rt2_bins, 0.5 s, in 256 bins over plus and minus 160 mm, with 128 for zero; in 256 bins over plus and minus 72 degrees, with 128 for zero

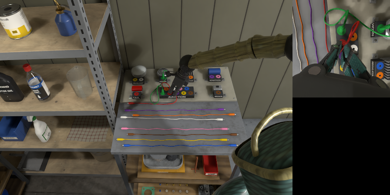R 829 47 886, 19 27 -94, 84 -55 1, 10. Base. Camera -71 274 1845, 68 -5 -73, -17 -98 -9

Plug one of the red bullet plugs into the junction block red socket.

0 127 128 134 128 128 128 204 128 128 128
